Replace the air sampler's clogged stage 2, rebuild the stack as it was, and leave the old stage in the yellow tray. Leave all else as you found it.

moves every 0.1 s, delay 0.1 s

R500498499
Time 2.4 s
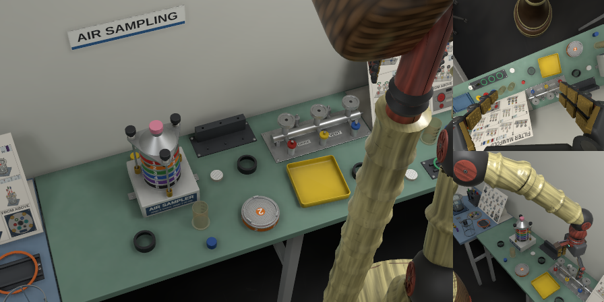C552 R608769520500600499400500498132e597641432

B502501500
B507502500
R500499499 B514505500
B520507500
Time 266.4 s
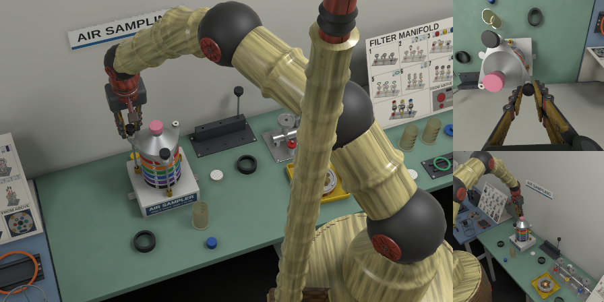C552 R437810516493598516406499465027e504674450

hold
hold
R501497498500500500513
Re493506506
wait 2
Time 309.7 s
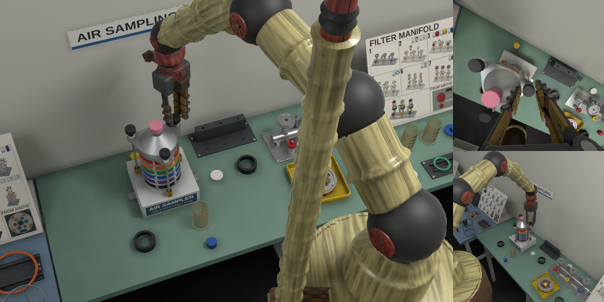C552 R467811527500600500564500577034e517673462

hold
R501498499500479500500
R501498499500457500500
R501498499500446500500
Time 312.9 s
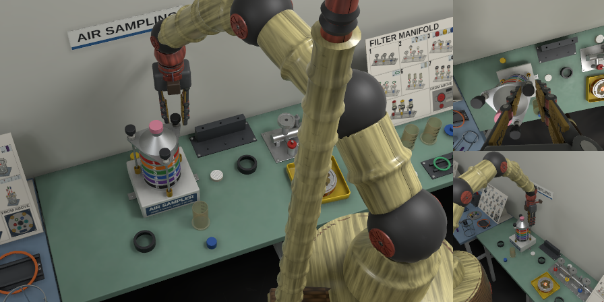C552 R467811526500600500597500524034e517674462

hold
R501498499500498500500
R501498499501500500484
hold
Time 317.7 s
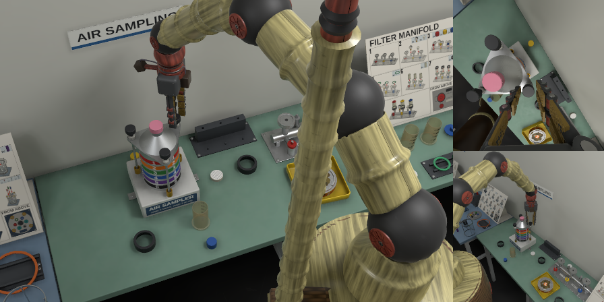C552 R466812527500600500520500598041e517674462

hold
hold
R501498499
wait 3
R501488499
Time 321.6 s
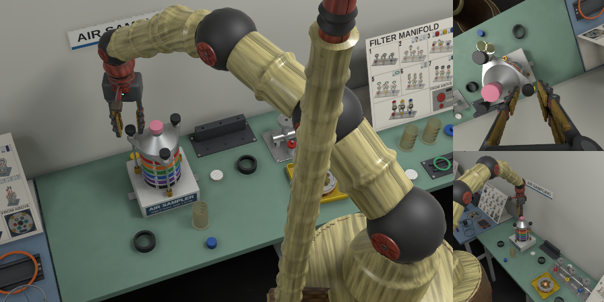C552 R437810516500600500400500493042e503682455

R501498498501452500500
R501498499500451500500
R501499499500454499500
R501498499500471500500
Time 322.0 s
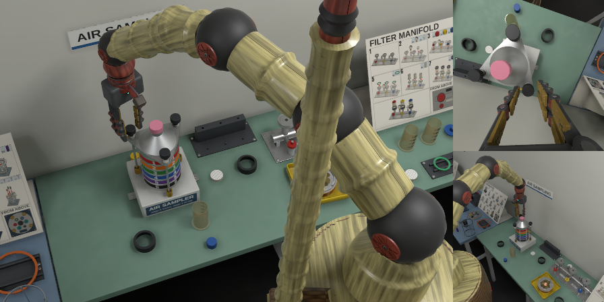C552 R437810516500600500434500425042e502682455

R501498499500489500500
R502497499
R502497499501500500476
hold
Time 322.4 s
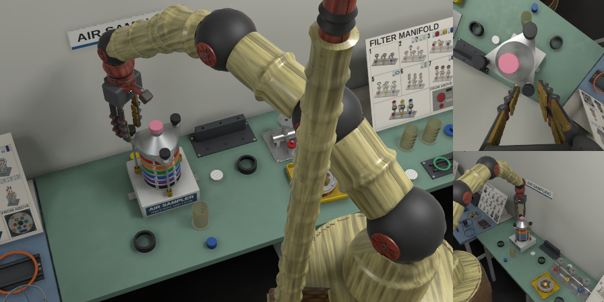C552 R437810516500600500441500419042e502682455

R501498498
hold
hold
hold
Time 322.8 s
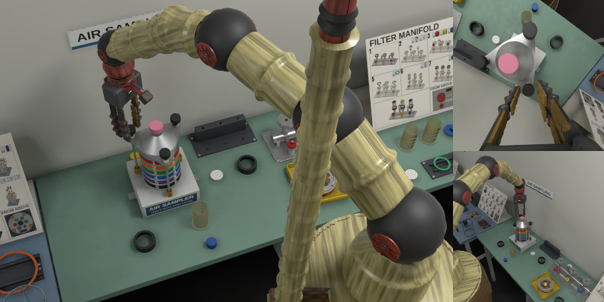C552 R437810516500600500441500419034e502682455

hold
hold
hold
hold
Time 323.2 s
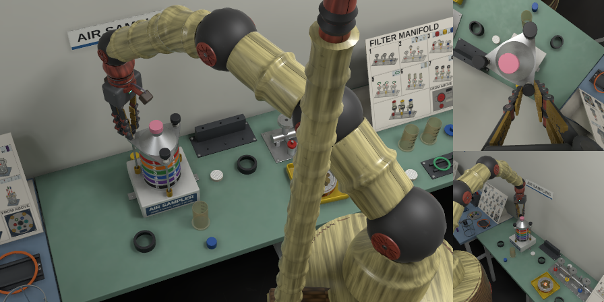C552 R437810516500600501441501419026e502682455

R501497498500504500500
R501497498499521500500
R501497498499541501500
R501497498500551501500
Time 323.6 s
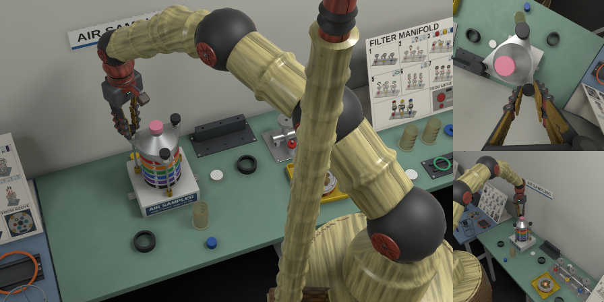C552 R437810516500600500427500432026e502682455

R501498498500553501500
R501498498499553501500
R501498498499553501500
R501498498500553501500
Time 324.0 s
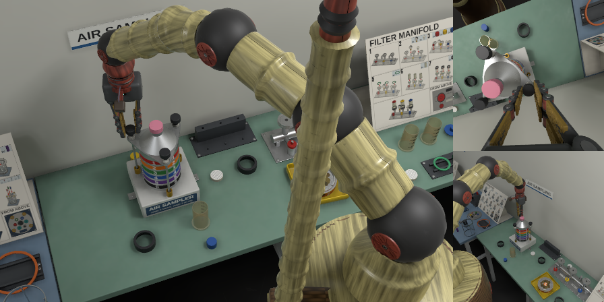C552 R437810516501600500400501501026e502682455

R501498498500553501500
R500498498500553501500
R500498498500553501500
R500498499500553501500
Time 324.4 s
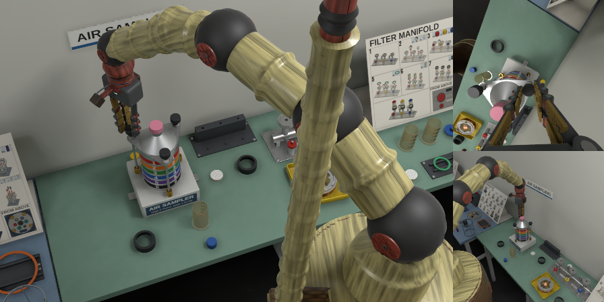C552 R437811516501600500429501570026e502682455

R500498499500554501500
R500498499500554501500
R500498499500553501500
R500498499500553501500
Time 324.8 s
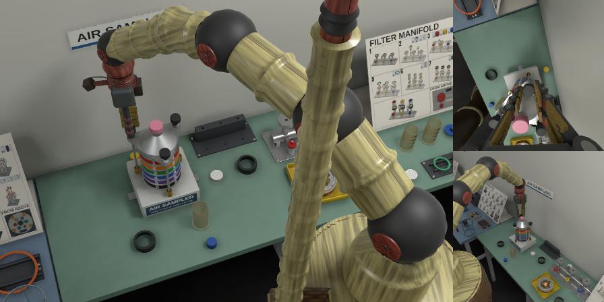C552 R437811516501600500497500600026e502683455

R500498499501550501510
R500498499501532501508
hold
R501498499500502501500
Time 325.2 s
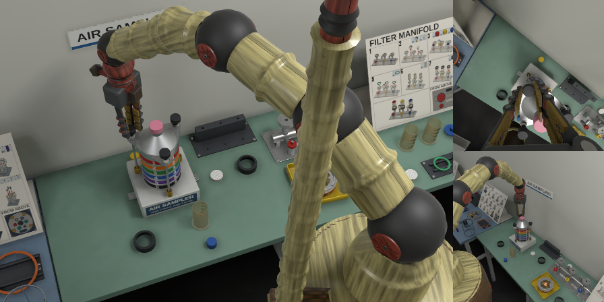C552 R437811516500600500551500586029e502683455

hold
R502497499
hold
hold
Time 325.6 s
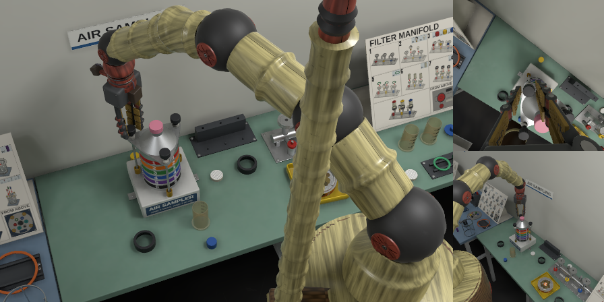C552 R437811516500600500552500586034e503682455

hold
R501498499501478500500
R501498499501457500500
R502498499500447500500
R502498499500446500500
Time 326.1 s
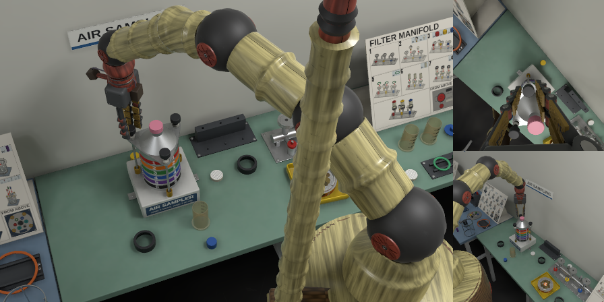C552 R437811516500600500524500597034e503682455

R502498499500446500500
R501497498501446500500
R501497498501446500500
R501498498500446500500
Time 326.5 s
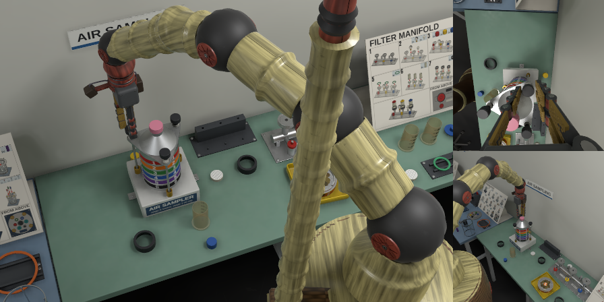C552 R437811516500600500450500586034e503682455

R502498499500446500500
R502498500500446500500
R502498499501446500500
R501498498501446500500
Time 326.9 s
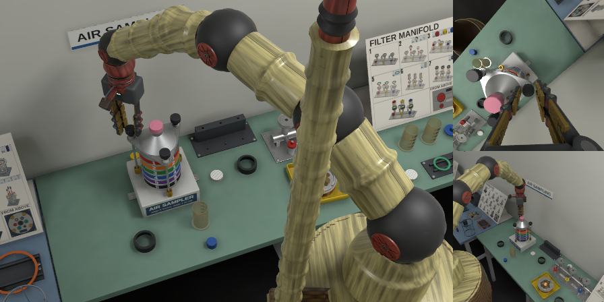C552 R437810516500600500403500526034e503682455

R501498498501446500500
R501497499500446499500
R502498499500446499500
R501498499500446500500
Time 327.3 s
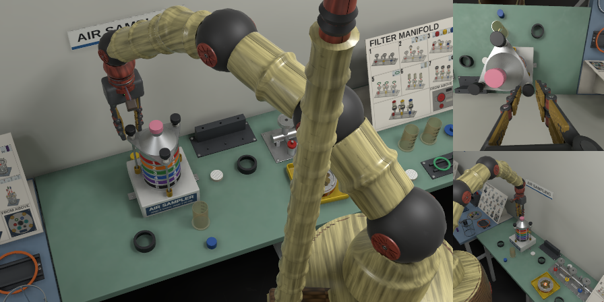C552 R437810516500600500413500451034e503682455

R502498499500446500500
R502497499501446500500
R502498498501446500500
R501498498500446500500
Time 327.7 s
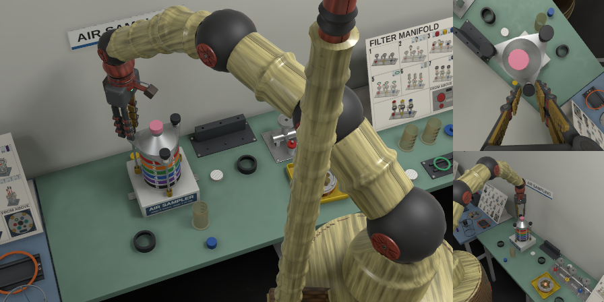C552 R437810516500600500482500402034e503682455

R501498498500446500500
R501498499500446500500
R502498499501446500500
R502498499501446500500
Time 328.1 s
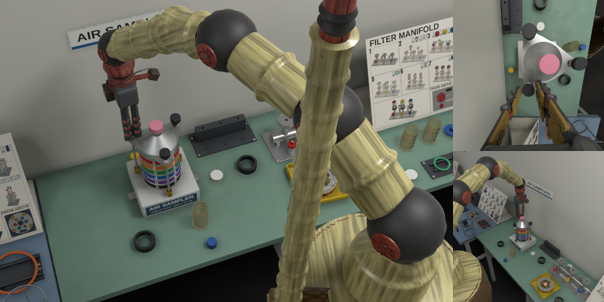C552 R437811516500600500548500412034e503683455

R501498498500446500500
R501498498500446500500
R501498499500446500500
R502498499501446500500
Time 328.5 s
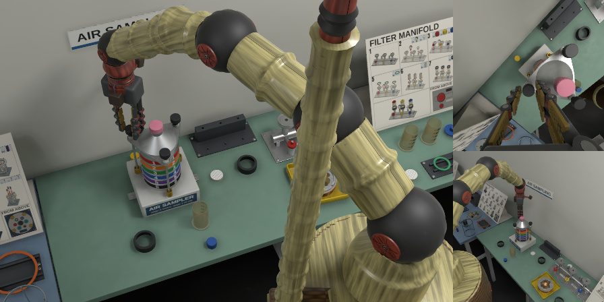C552 R437811516500600500596500472034e503683455

R502498499501446500500
R501497498500449500500
R501497498500467500500
hold
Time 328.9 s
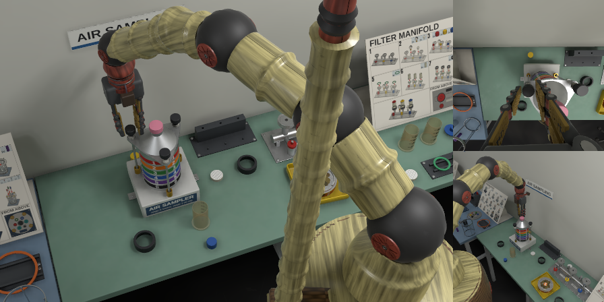C552 R437811516500600500589500546034e503682455

hold
R502498499500500500484
hold
hold
hold
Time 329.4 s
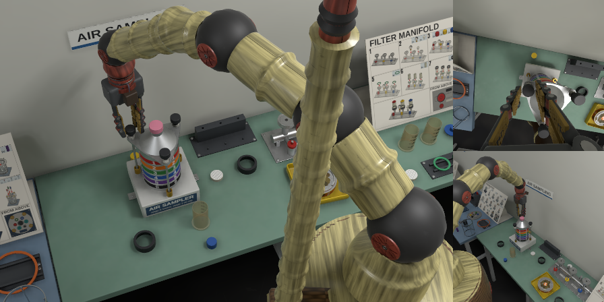C552 R437811516500600500583500556034e503682455

hold
hold
hold
hold
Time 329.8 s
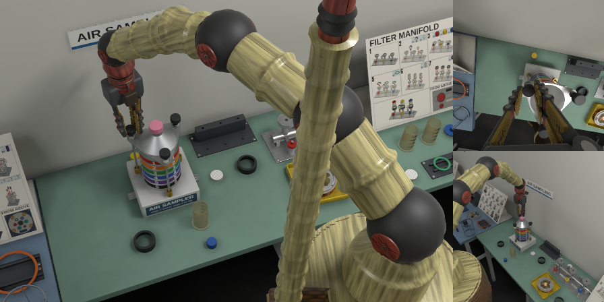C552 R437811516500600500583500556026e503682455

R502498499500504500500
R502498499500524500500
R502498499500545500490
R502498499500556500500
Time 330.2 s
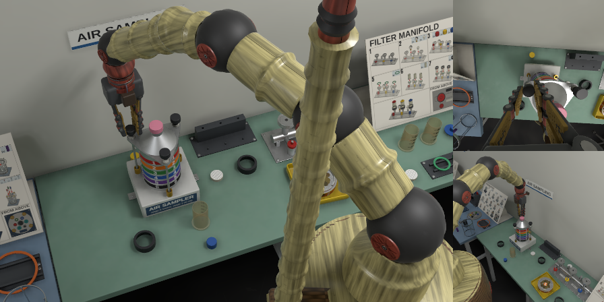C552 R437811516500600500593500536026e503682455

R502498499500557501500
R502498499500557501500
R502498499500558501500
R501498499500558501500
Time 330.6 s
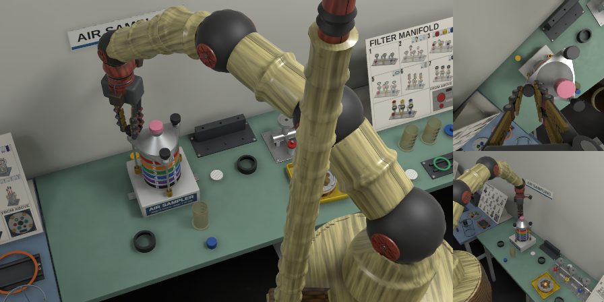C552 R437811516500600500590500456026e503682455

R501498499500558501500
R501498499500558501500
R501498499500558501500
R501498499500558501500
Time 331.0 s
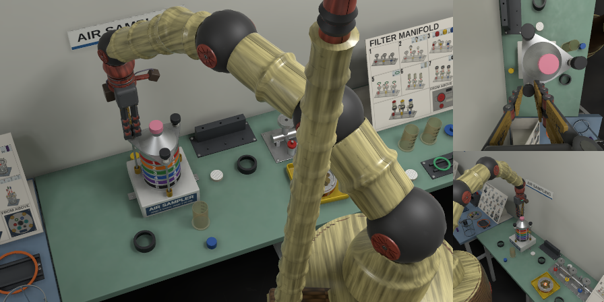C552 R437811516500600500528500404026e503683455

R501498499500558501500
R501498499500558501500
R501498499500558501500
R501498499500558501500
